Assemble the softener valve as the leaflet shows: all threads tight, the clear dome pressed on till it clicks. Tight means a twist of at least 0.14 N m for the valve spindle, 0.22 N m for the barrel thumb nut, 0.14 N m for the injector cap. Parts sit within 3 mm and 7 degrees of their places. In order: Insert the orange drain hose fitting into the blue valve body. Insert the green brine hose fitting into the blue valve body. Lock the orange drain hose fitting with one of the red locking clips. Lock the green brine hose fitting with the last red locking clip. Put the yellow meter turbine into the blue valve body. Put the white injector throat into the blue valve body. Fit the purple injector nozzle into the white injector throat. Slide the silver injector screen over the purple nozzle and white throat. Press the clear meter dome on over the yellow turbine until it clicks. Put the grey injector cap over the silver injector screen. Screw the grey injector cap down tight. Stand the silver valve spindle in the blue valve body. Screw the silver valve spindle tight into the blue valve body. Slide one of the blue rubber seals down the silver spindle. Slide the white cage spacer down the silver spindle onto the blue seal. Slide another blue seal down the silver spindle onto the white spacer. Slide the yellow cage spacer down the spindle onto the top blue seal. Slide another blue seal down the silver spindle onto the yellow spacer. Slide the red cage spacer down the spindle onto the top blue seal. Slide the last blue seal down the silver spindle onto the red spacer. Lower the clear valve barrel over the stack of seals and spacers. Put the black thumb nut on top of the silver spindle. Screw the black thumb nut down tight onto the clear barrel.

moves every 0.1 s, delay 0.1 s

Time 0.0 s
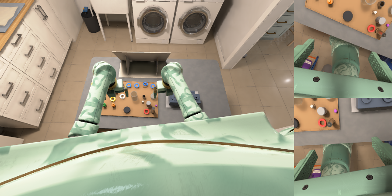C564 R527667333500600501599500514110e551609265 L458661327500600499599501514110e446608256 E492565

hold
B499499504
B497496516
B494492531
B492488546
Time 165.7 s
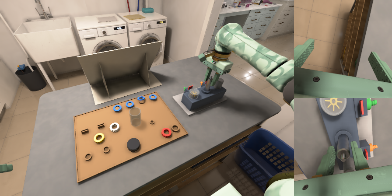C544 R576598380501600500446500584032e605556314 L376614280481591538590500543110e376570188 E475544

R500500500499443500500
R500499500499443500500
R500500500499442500500e494511501
R500499500500442500500
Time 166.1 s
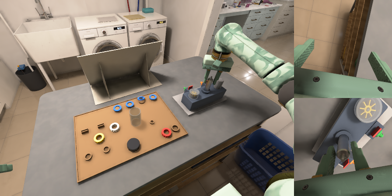C544 R577598380501600500401501516032e604559314 L376614280481591538590500543110e376570188 E475544

R500500499499443500500
R500500499499451500483
R500500500500489500500
R500500500501531500500
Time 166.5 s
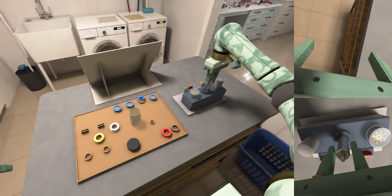C544 R577598380502600500420501441023e601563315 L377614280481591538590500543110e376570188 E475544

R500500500501553500500
R500500500501558500491
R500500500501558500500
R501500500501557499500
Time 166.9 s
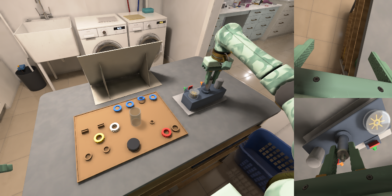C544 R577598380501600500400501497023e603560315 L376614281481591538590500543110e376570188 E475544

R501500500501557499500
R501500500501558499500
R501500500501558499500
R501500500501557499500
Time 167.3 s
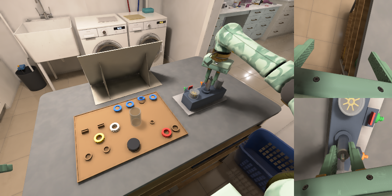C544 R576598380501600500431500572023e605557314 L377614280481591538590500543110e377570188 E475544

R501500500501557499500
R501500500501558499500
R501500499501558499500
R501500499501557499500
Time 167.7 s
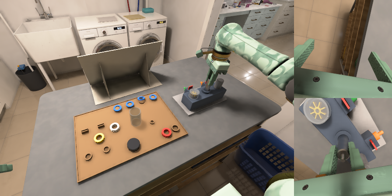C544 R576598380501600500507500600023e606554314 L377614280481591538590500543110e377570188 E475544

R501500499501557499500
R501499499501557499500
R501499499501558499500
R501499499501558499500
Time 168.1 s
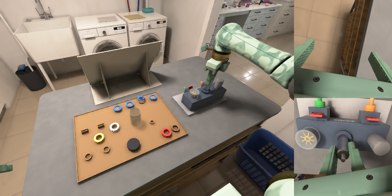C544 R576598380501600500579499562023e606552314 L377614280481591538590500543110e376570188 E475544

R501499499501557499500
R501499499501557499500
R501499500501558499500
R501499500501558499500
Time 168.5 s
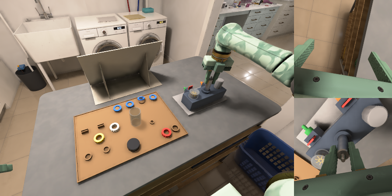C544 R576598380501600500598499483023e606550314 L377614280481591538590500543110e376570188 E475544

R501499500501557499500
R501499500501557499500
R501499500501557499500
R501499500501554499500
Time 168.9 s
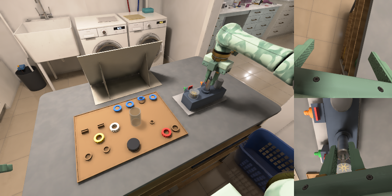C544 R576598380501600500553500415023e607548314 L376614280481591538590500543110e376570188 E475544

R501499500501535499500
hold
R500499500501502499500
hold
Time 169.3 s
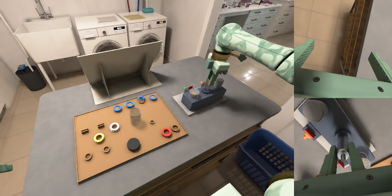C544 R577598380501600500504500400023e607548314 L377614280481591538590500543110e376570188 E475544

hold
R500499500500477499515
R500499500500455499509
R500500500500446500500
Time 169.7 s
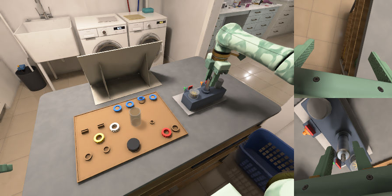C544 R576598380501600500525500403038e607548314 L376614280481591538590500543110e376570188 E475544

R500500500500445500500
R500500500500445500500
R500500499499445499500
R500500499499445499500
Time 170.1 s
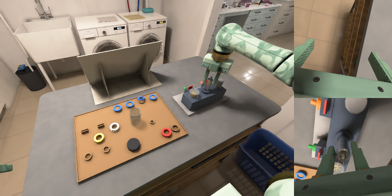C544 R576598380501600501587499450032e607549314 L376614280481591538590500543110e376570188 E475544

R500499499499445500500
R499499499499445500500
R500500499500445500500
R500500500500445500500
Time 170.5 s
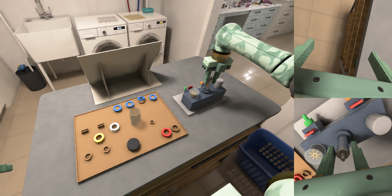C544 R576598380501600500596498528032e606551314 L376614280481591538590500543110e376570188 E475544

R500500499499445500500
R500500499499445500500
R500499499500445500500
R500499500500445500500
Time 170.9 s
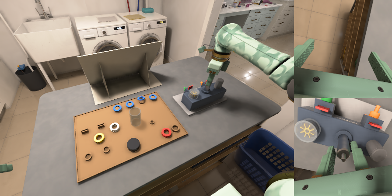C544 R576598380501600500547499588032e606553314 L377614280481591538590500543110e376570188 E475544

R501499500500445499500
R501500499499445499500
R500500499499452500483
R500500500500490500500
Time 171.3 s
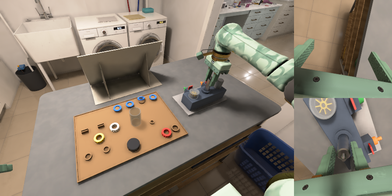C544 R576598380501600500470500595032e605555314 L377614280481591538590500543110e376570188 E475544

R500500500501530500500
R501500499501551500500
R501500499501555500500
R500500499501556500491
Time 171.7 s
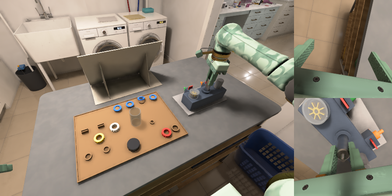C544 R576598380501600500509499600023e605555314 L377614280481591538590500543110e377570188 E475544

R500500499501556500500
R500500499501556500500
R501500499501556500500
R501500499501555500500
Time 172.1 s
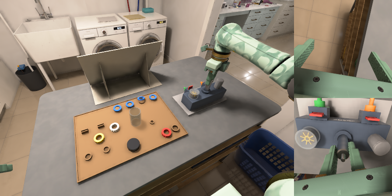C544 R576598380501600500578499562023e606552314 L377614280481591538590500543110e376570188 E475544

R501500500501555500500
R500500500501556499500
R501500500502555499500
R501500500502555499500
